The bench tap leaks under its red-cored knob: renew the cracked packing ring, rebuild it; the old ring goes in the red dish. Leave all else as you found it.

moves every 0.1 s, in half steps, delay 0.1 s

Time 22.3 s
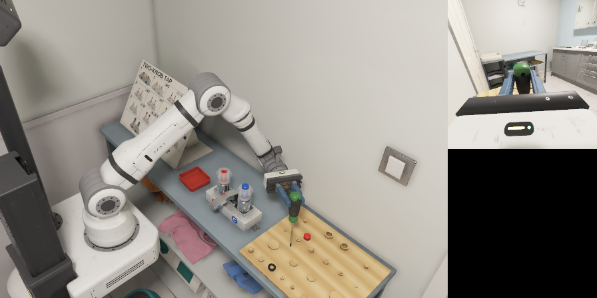C538 R558707454524497403403500476033e493636487

R499510502556500515500
R499510502558500516500
R499510502559500514500
R499508502561500515507
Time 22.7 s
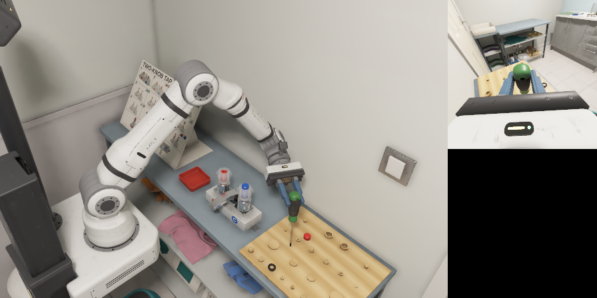C538 R558709455523534409403500476032e484624481

R500508504561500515500
R500508504559500514500
R500508504559502514500
R500508504559502514500
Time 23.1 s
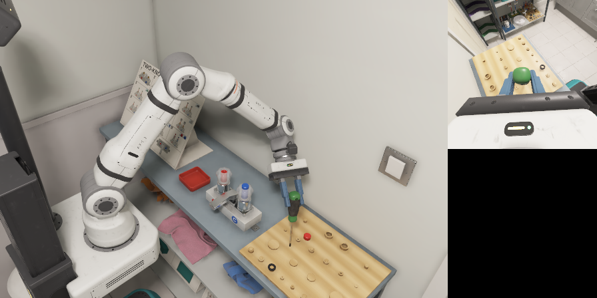C538 R557711455517570430403500476032e477615472

R500508504559500514500
R500508507556500512500
R499506506548500510500
R500504504535500507500
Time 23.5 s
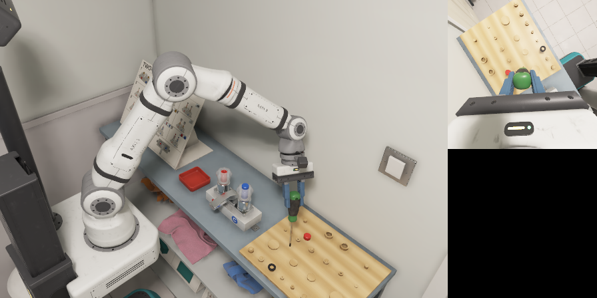C538 R557712456509592462403500476032e474611463

R501504503523500504500
hold
R501502503504500500500
R500502500
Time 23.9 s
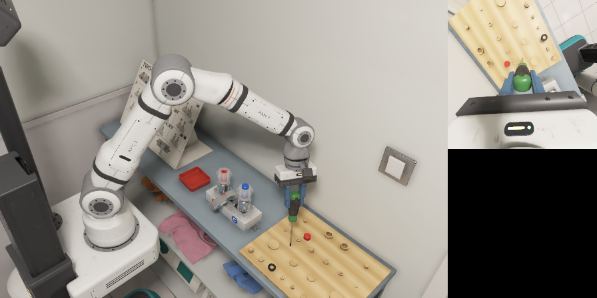C538 R557712457505598479403500476032e473611459

hold
hold
hold
hold
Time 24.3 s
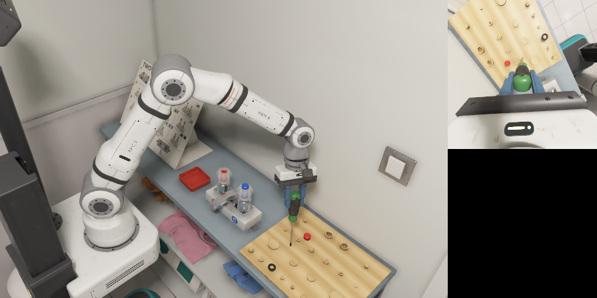C538 R557712457505598480403500476032e473611459

R500494500500500500490
R498484499
R496462502499502502500
R490444506499506502500
R480430518502512501500
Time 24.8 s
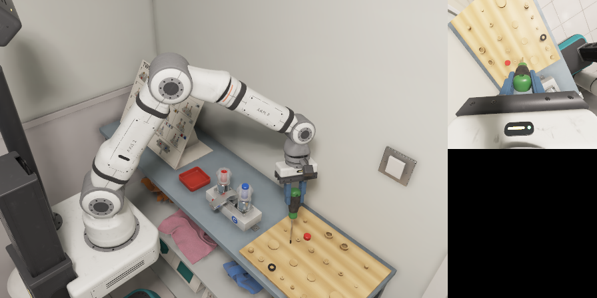C538 R557707457505598480403500477031e472610458

R465424531503520499500
R449422542504528500500
R439422552506536501500
R434424556506538501500
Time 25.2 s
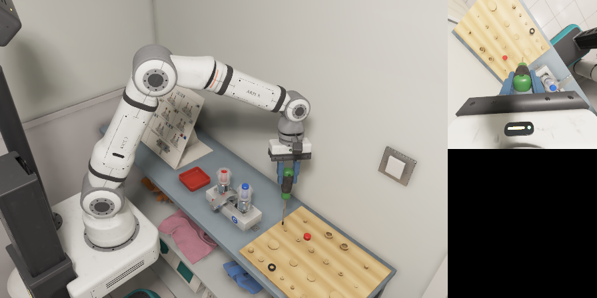C538 R549692464502598482400501492031e463605459

R433424558507540500500
R432428560507540500500
R428434562507542500500
R426450565507544500500
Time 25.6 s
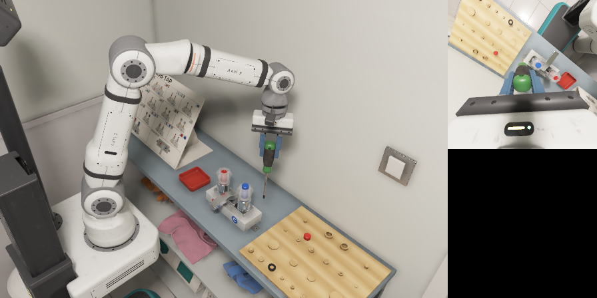C538 R535677476498599487402501520031e451600460

R421466570508548498500
R417484574507550497500
R416498575507550497500
R423510571507546497500
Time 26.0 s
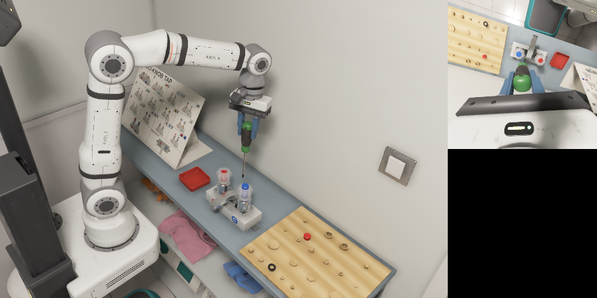C538 R519671490497600493414501551031e438597459

R435516559507540497500
R455516541504528498500
R471512525504518498500
R488506512
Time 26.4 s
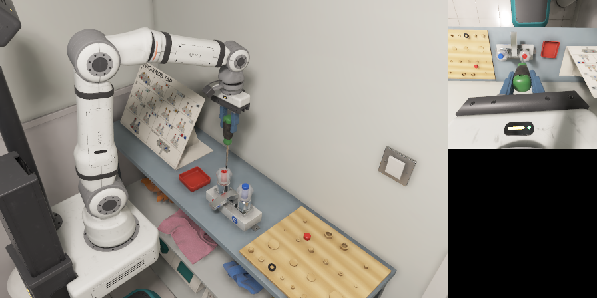C538 R507674500498600497429501570031e430596457

R495502504
hold
hold
hold
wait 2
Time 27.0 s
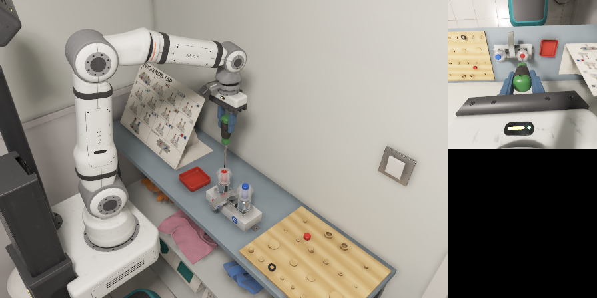C538 R506675501498600498430500571031e429596457

R500506500
R500512500
R500518500
R500518500
R500516500
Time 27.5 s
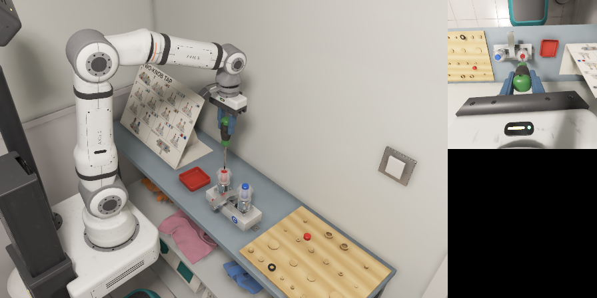C538 R506677501498600498430500571031e430596457

R500512500500494500500
R500506500500454500500
R500504500500412500500
R500504500500386500500
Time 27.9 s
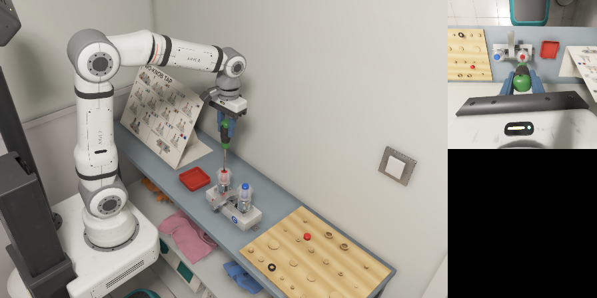C538 R506679501498600497423500564031e430596458

R500504500500380500500
R500504500500380500500
R500504500500380500500
R498504499502380501500
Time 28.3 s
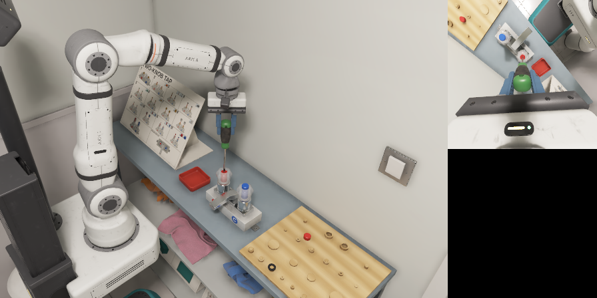C538 R506679501501600497401500489031e429596457

R498504499502380501500
R500504500500380500500
R500504500500380500500
R500504500500380500500
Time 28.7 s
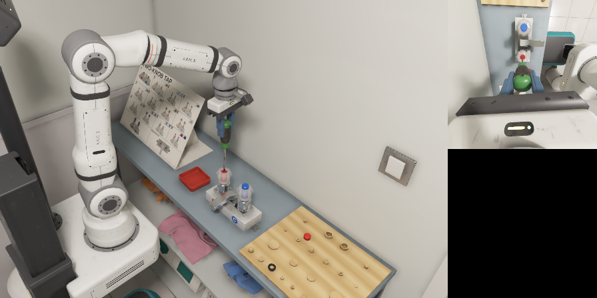C538 R506679501503600499441501419031e428596456

R501504498502380501500
R501504498502380501500
R500504500500380500500
R500504500500380500500
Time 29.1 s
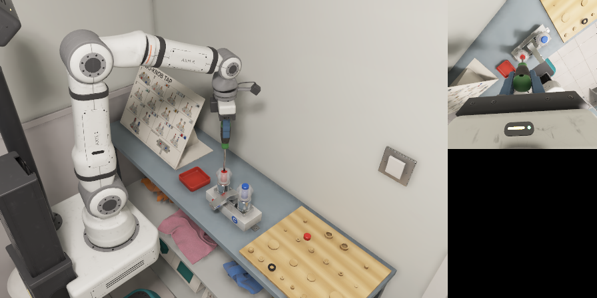C538 R506679501503600501520501402031e427596456

R500504500500380500500
R501504498500380500500
R501504498500380500500
R500504500500380500500
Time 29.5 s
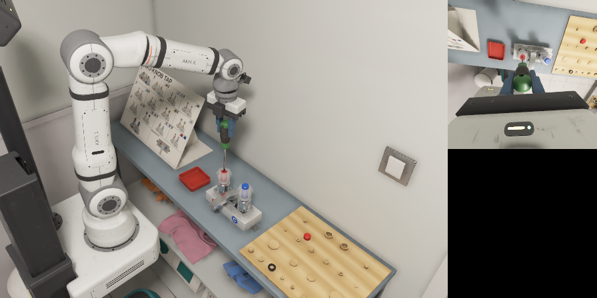C538 R506679501501600503586500448031e427596456

R502504501500380500500
R502504501500380500500
R500504500500380500500
R500504500500380500500
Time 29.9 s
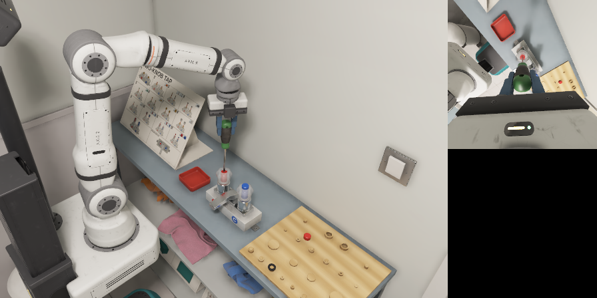C538 R506679501499600503596500528031e429596456

R500504500500380500500
R502504501500380500500
R502504501500380500500
R502504501500380500500
